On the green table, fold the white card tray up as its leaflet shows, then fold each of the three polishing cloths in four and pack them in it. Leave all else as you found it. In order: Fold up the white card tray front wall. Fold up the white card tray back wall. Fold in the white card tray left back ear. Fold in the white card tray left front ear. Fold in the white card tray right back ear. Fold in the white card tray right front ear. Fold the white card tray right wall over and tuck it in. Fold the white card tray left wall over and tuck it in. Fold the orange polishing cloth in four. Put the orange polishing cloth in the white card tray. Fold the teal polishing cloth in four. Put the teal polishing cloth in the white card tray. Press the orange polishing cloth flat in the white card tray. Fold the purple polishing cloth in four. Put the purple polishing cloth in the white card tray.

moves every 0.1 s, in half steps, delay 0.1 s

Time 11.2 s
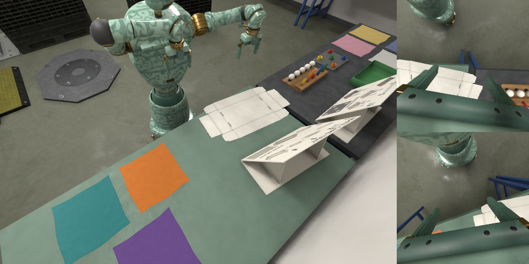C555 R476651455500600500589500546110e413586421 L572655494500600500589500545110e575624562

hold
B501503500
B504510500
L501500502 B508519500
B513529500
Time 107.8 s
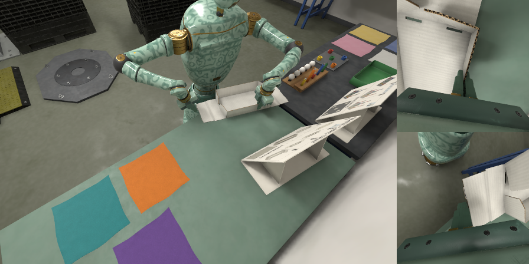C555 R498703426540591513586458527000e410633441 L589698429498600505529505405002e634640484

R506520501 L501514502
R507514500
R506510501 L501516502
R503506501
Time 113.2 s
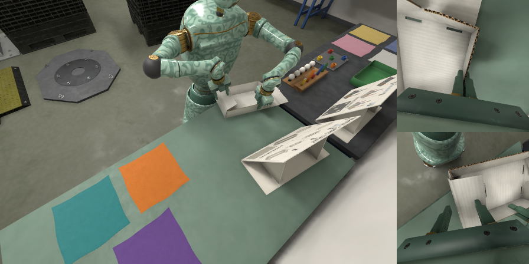C555 R537684438526596508592473529055e455617412 L589698429498600505529505405002e634640484

R503514501
R502514499
R502516499
R502516499
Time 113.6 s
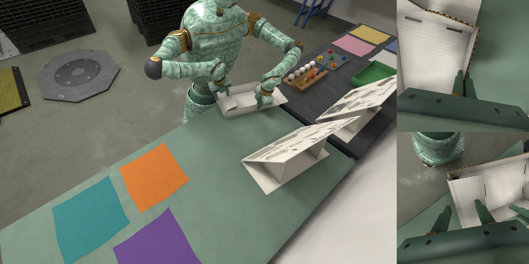C555 R537687439526596508592473529055e456618412 L589698429498600505529505405002e634640484

R502516499499500503495
R500516500
R500516500
R500516500499500503495
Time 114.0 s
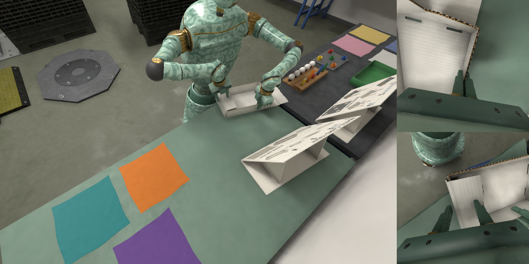C555 R538689439525596508592473529050e457619411 L589698429498600505529505405002e634640484

R500516500
R499516498500498504500
R499516498499498506496
R499514498499500506500
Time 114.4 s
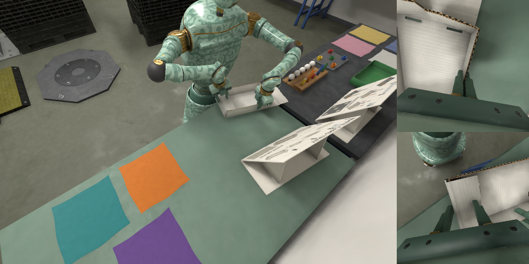C555 R538692439524597508592475530043e458621411 L589698429498600505529505405002e634640484

R497516499499500506500
hold
hold
hold
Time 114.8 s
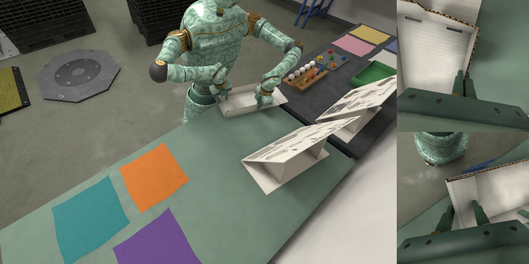C555 R538693439522597507593477530042e460621410 L589698429498600505529505405002e634640484

R499506498501500502497
R497510499500500504500
R496512498499500506492
R493514497498500508495
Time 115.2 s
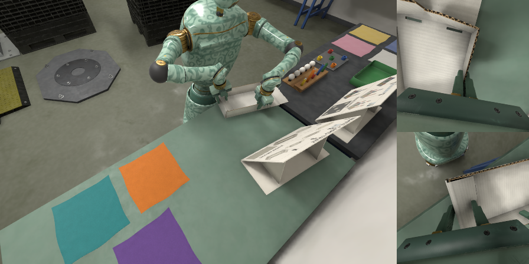C555 R538694439520598507593478530034e461621410 L589698429498600505529505405002e634640484

R496514498496500509493
R496514498496500512495
R495512496497500514492
R493510497497500514494
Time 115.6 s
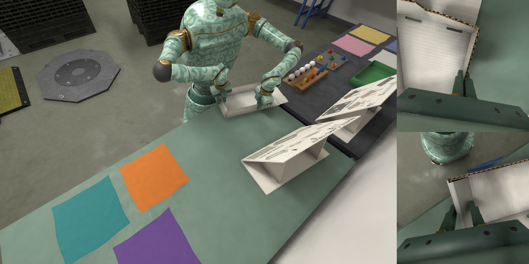C555 R537696438513599504594486530028e465620410 L589698429498600505529505405002e634640484

R495508496496500512495
R493508497496500512495
R491508496498500511500 L501516502
hold
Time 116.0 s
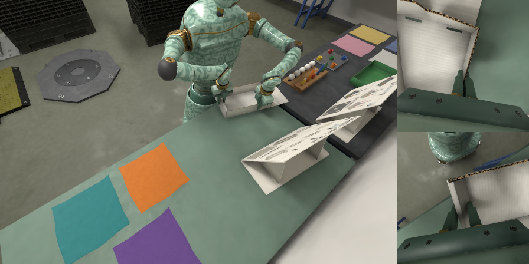C555 R536697438506600502595494531022e470618410 L589698429498600505529505405002e634640484

R493508497498500504496
hold
hold
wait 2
R493506497500500504490
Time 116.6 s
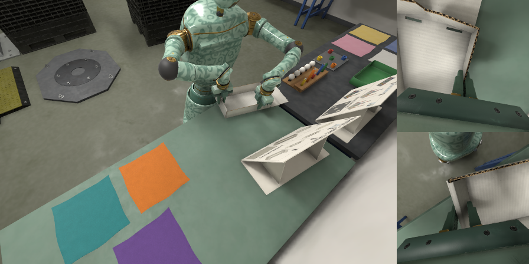C555 R536697438505600501595495531021e471617410 L589698429498600505529505405002e634640484

hold
R493506497500500507500
R491504496498500508490
R491504496498500508490
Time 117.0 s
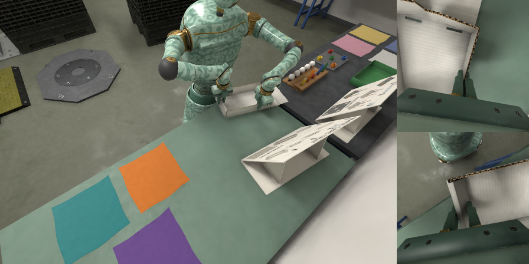C555 R536697438504600501595496531020e471617410 L589698429498600505529505405002e634640484

hold
R491506496
R491506496498500508500
hold
hold
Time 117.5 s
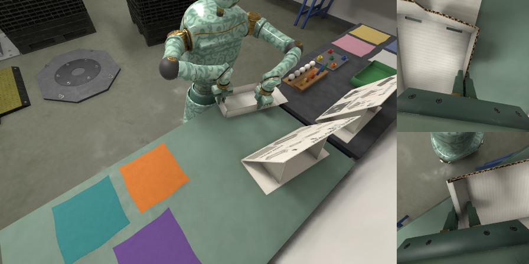C555 R536697438503600501595497531020e472617410 L589698429498600505530505405002e634640484

hold
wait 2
R494504499499500506510 L501518502
R497504499499500506521
R497506499 L501520502
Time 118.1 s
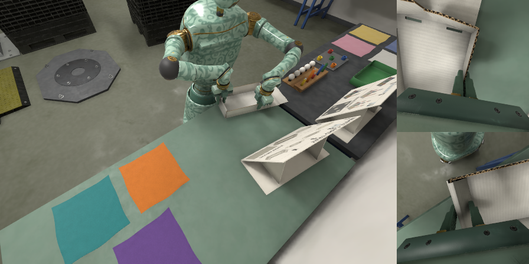C555 R536697438502600501595497531040e472617410 L589698429498600505530505405002e634640484

R496510498499500506503 L501522502
R496512498
R498512497 L501524502
hold
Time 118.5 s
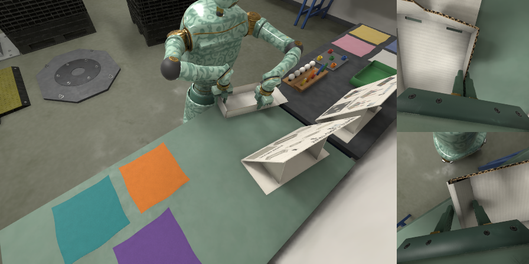C555 R535699438500600500595500531044e473617410 L589698429498600505530505405002e634640484

hold
hold
R498502497
R495502496
R493500497
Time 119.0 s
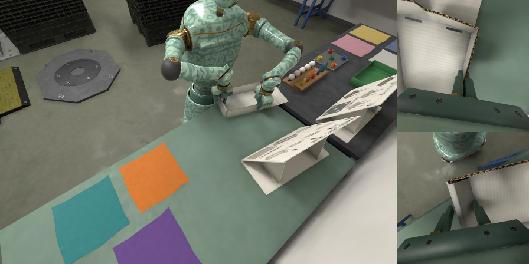C555 R535699438500600500595500531044e473617410 L589698429498600505530505405002e634640484

R493498497
R493498497
R492500495
R490500495
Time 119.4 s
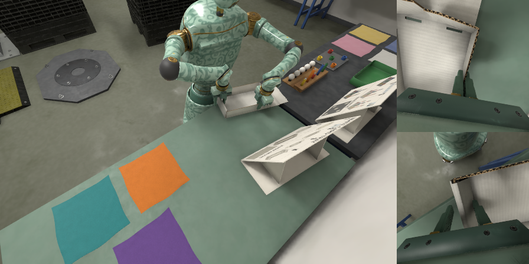C555 R534699438500600500595500531045e472617410 L589698429498600505530505405002e634640484

R490498495
R488500496
R488500496
R486500497
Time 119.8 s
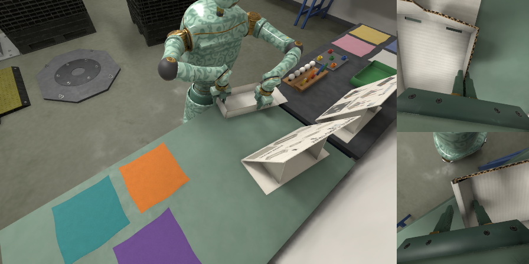C555 R533699437501600500595499531046e470617410 L589698429497600505530505405002e634640484

R486500497
R483500496
R483502496
R485502498500500504507
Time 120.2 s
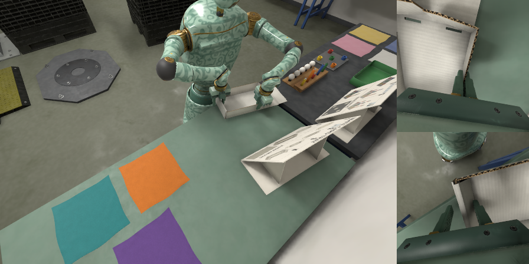C555 R532698436502600500595498531047e468617410 L588698429497600505530506405002e634640484

hold
hold
hold
hold
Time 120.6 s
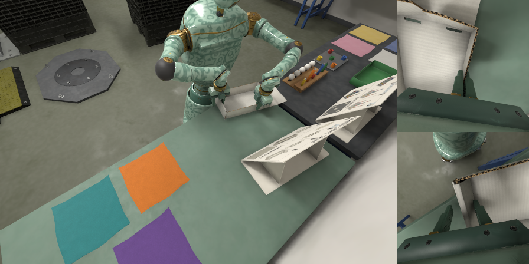C555 R532698436502600500595498531048e468618410 L588698429497600505531506405002e634640483

R487500499
R488498496
hold
R489496498
R489494498
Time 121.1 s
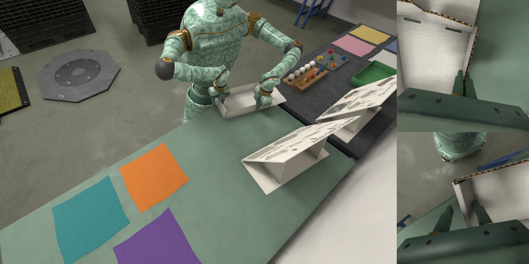C555 R531698436502600501595498531047e467617410 L588698429497600505531506405002e634640483

hold
R489496498
hold
R492496498
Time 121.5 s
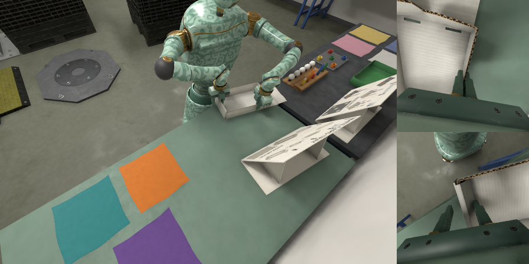C555 R531697436502600501595498531047e467617410 L588698429497600505531506405002e634640483

R492498498
R491498496
hold
R492500498
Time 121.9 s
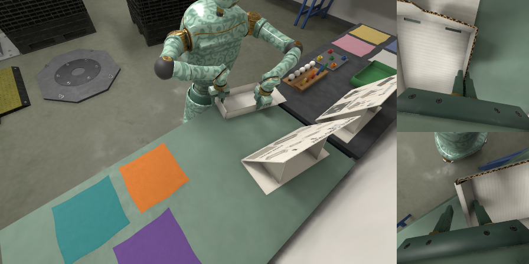C555 R531697436501600501595498531047e467616410 L588698429497600505531506405002e634640483

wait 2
R496500498
R500502500
R504504500
R506506501
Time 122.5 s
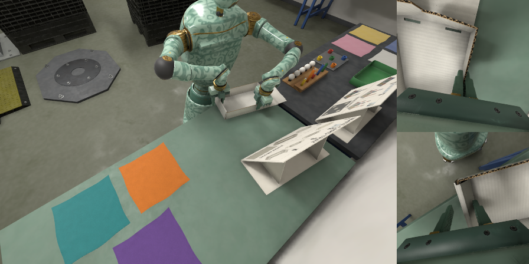C555 R531697436501600501595499531045e467616410 L588698429497600505531505405002e634640484

R507508500
R507508500
R506506501
hold
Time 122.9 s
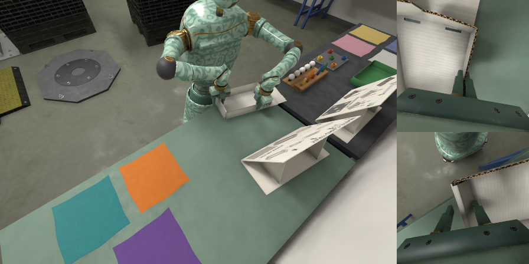C555 R532698436500600500595500531044e469617410 L588698429497600505531505405002e634640484

hold
hold
R503502498499498503500
R505502497498498504500
R507504496497498507500 L509524504
